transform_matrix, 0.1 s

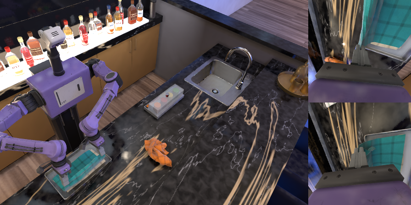R 558 -352 149, 34 -22 -92, -94 -3 -34, 3. L 559 -117 146, 34 0 -94, -94 0 -34, 3. Base. Camera 1121 -455 1261, -40 55 -73, 75 65 8
right matrix: -0.044 -0.940 0.338 0.558 -0.976 -0.033 -0.217 -0.352 0.215 -0.339 -0.916 0.149; gripper: 0.003
left matrix: 0.000 -0.939 0.345 0.559 -1.000 0.002 0.005 -0.117 -0.005 -0.345 -0.939 0.146; gripper: 0.003
base: 0.000 0.000 0.000

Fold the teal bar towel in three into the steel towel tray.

right matrix: -0.045 -0.937 0.345 0.558 -0.975 -0.034 -0.221 -0.352 0.219 -0.347 -0.912 0.145
left matrix: 0.000 -0.936 0.352 0.558 -1.000 0.001 0.002 -0.117 -0.002 -0.352 -0.936 0.142; gripper: 0.000
